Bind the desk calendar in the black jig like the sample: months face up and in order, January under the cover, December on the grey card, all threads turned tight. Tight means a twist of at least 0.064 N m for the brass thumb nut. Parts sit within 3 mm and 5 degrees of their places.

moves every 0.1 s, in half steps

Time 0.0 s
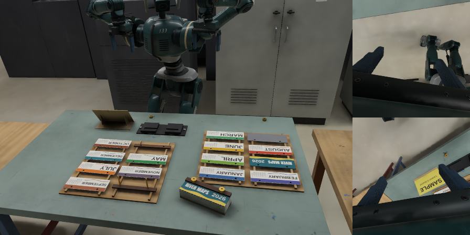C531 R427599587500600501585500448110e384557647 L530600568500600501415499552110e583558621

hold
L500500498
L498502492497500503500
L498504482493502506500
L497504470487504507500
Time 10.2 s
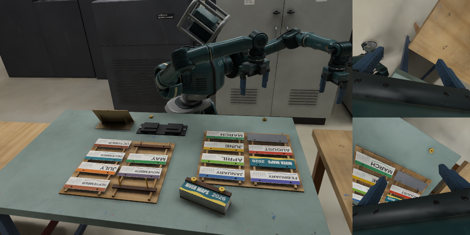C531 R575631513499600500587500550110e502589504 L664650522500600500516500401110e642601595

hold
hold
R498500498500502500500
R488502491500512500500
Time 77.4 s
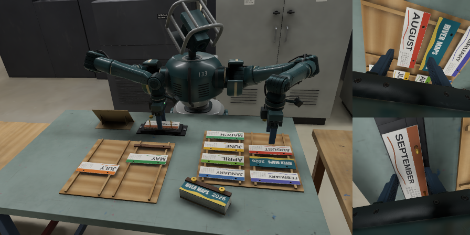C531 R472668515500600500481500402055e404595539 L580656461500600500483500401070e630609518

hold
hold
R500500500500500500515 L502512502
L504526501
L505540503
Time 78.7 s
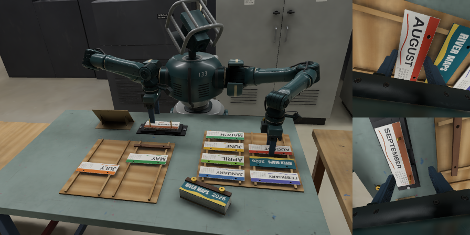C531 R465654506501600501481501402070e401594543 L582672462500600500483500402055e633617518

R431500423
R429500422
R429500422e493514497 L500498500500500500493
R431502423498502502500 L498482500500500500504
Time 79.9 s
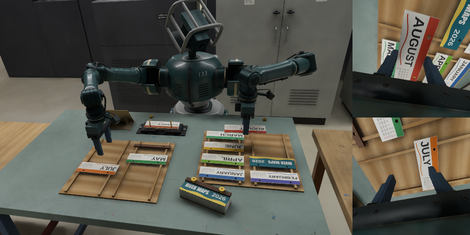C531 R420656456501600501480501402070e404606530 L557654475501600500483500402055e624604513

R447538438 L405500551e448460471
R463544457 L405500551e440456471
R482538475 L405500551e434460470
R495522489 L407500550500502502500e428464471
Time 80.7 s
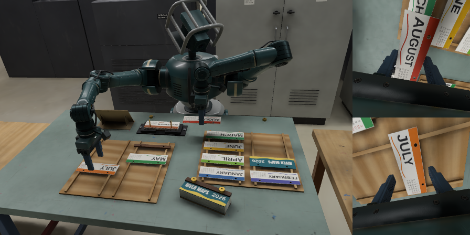C531 R413665448500600500481500402070e408612523 L516654497501600500482500402055e593587501

L407500550e405476489
L407498550e405480495
L406498548e402484502
L410500545e407488507
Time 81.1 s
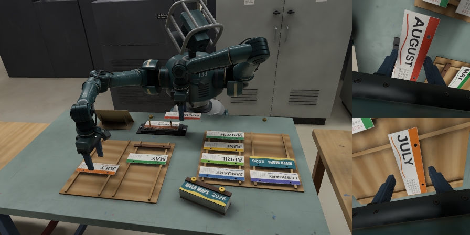C531 R413665448500600500481500402070e408612523 L496654508501600500482500402055e572583500

L420500543500502502500e414492509
L434502536e430496510
L445504529e443500511
L452508523500500500500
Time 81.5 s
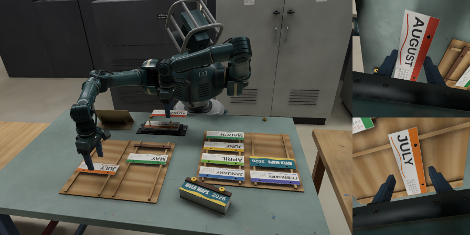C531 R413665448500600500481500402070e408612523 L482655515500600500481500402055e556582502

L456510522
L462514521
L467514518
L480508511
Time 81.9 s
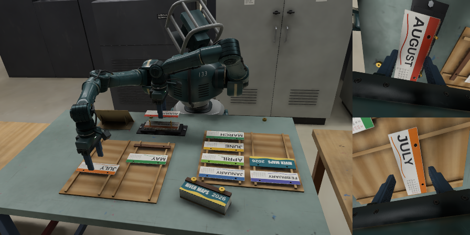C531 R413665448500600500481500402070e408612523 L474658520501600500481500402055e546583504

L493502504
hold
hold
L500500498
L501500494
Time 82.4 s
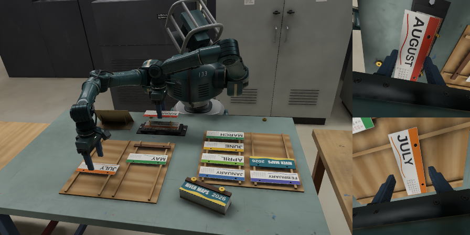C531 R413665448500600500481500402070e408612523 L474658519500600500481500402055e545583504

L500502490
L500502490
L500502490
L499502488
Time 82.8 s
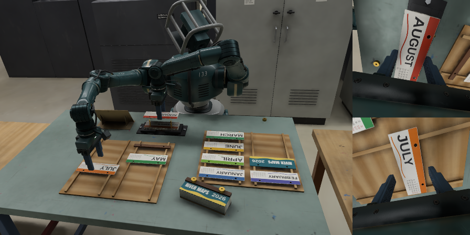C531 R413665448500600500481500402070e408612523 L474658517500600500481500402055e546584504

L499502488
L499502488
L502502489
L501504494
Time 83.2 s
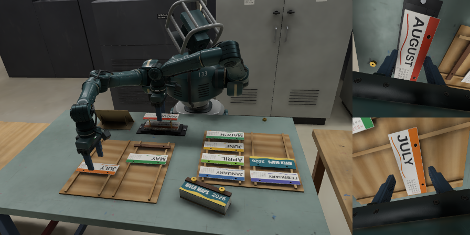C531 R413665448500600500481500402070e408612523 L474659515500600500481500402055e546585503

L499508496
L500510498
L500512500
L500512500
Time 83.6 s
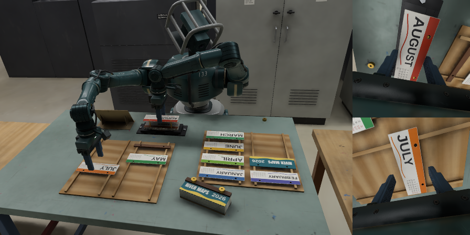C531 R413665448500600500481500402070e408612523 L474661514500600500481500402055e546586502

L500512500
L500512500
L500510500
L500510500
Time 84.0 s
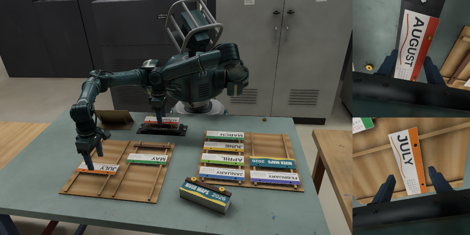C531 R413665448500600500481500402070e408612523 L473663514500600500481500402055e545586502

L500512500
L500512500
L500510500
L500510500
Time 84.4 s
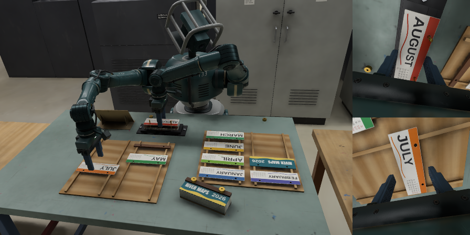C531 R413665448500600500481500402070e408612523 L473666514500600500481500402055e544587501

L500512500
L500512500
L500510500
L500510500
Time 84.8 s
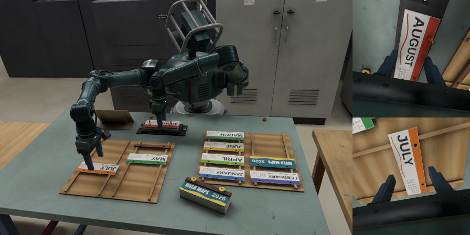C531 R413665448500600500481500402070e408612523 L474668515500600500481500402055e544588501

L500512500
L500512500
L500500500
hold
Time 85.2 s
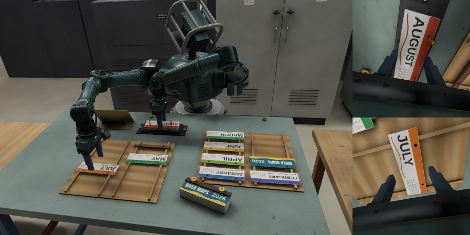C531 R413665448500600500481500402070e408612523 L474668515500600500481500402055e544589500

hold
hold
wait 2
R500514500 L500500500500500500515
R500530500
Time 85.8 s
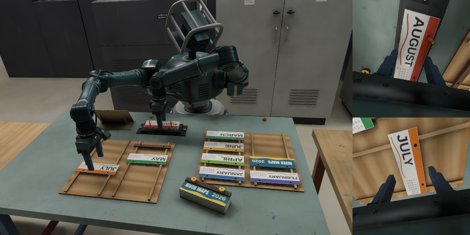C531 R413666448500600500481500402070e408613523 L474668515500600500481500402060e544588501

R498538500500502500500
R498532500500502500479 L500498500
R500520500 L500484500
L500468500
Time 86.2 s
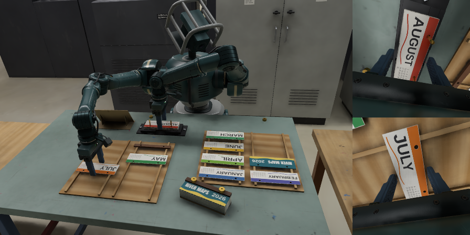C531 R413672448500600500480500402059e407616523 L474667515500600500481500402070e544588501

L502446498
L509434494
L536450477
R500496500500500500493 L566476456
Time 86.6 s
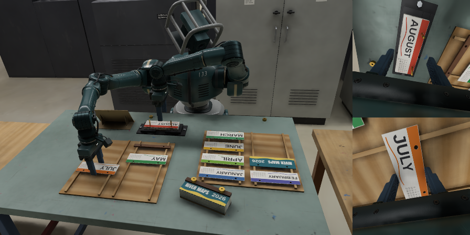C531 R413672448500600500480500402055e407616523 L477656512500600499481500402070e550584501

R502480502500500500504 L584494444e588498480
R505460505 L587498441e591502483
R517438519 L586500443e590508488
R530428534 L586502443e588514492
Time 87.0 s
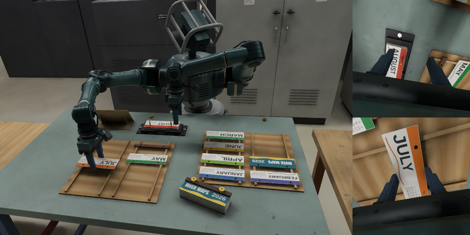C531 R415665450500600500480500402055e407612525 L495655500500600500481500402070e570585498

R545436555 L587500441e587518496
R557456571 L586500443e584520499
R567478579 L586502443500498500500e581522504
R570492582502498500500 L587502441e578522509
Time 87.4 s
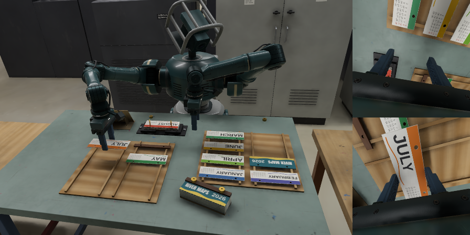C531 R427654464500600499480499402055e401604535 L514655488500600500481500402070e588590498

R571498584 L585504441
R573500584 L584512444
R573500584 L576528448
R573500584e493484524 L566540456
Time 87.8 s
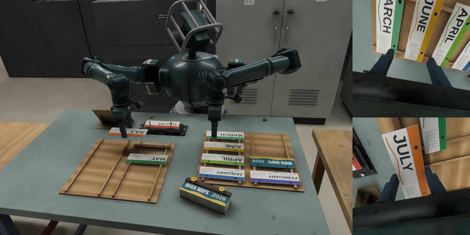C531 R442654482499600499481499402055e397602542 L532658475499600500482500402070e603597500

R570498582e500480518 L543542472
R570498582e503480514 L523536484
R570500580e506480509 L509520494
R569502578502498498500e511478504
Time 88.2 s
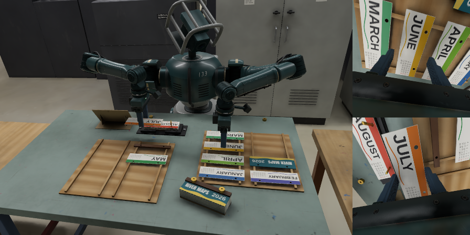C531 R457653500499600499481499402055e397598545 L538665471500600500482500402070e608601500

R556502563
R544504549
R538510542
R536512541
